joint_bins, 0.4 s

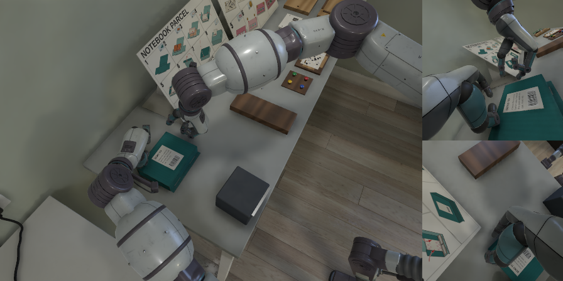R joints 133 25 -104 78 91 -79 -140, 917 -82 61, 68 10 -72, -69 -22 -69, 23, tips 21 27 153, 22 88 155, 9 54 93. L joints 93 19 -34 63 87 -64 -51, 969 31 53, 17 -41 -90, -35 82 -45, 8, tips 24 -37 133, 27 -77 135, 8 -54 93. Torso joints 291. Base. Camera 575 375 836, 24 -49 -84, -89 -45 1

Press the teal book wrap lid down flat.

124 120 129 119 126 129 127 51 128 128 128 128 128 128 128 128 128 127 127 128 126 128 129 125 18 128 128 128 128 128 128 128 128 128 128 128 128 128
